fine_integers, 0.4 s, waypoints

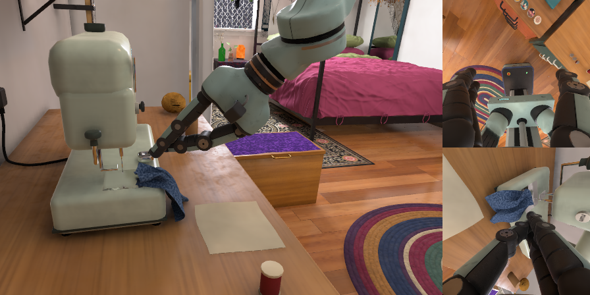R 273 -729 108, 20 -64 -74, 27 -69 67, 0, tips 0 25 174, 15 31 192, -15 31 192. L 528 -6 372, 0 0 -100, 0 -100 0, 152, tips 0 92 177, 15 -91 178, -15 -91 178. Camera 690 -418 320, -81 -46 -36, -50 86 4
27320,-72899,10833,23663,4211,1219,0,0,2473,17371,1517,3112,19182,-1517,3133,19182,52804,-586,37185,-31404,-39,-47,15230,0,9204,17656,1517,-9062,17800,-1517,-9062,17800

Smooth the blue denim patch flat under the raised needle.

27060,-73420,9241,23882,3045,211,0,0,4450,15417,1517,1871,19086,-1517,2084,19089,52828,-574,37165,-31399,-43,-30,15230,0,9204,17656,1517,-9064,17799,-1517,-9064,17799
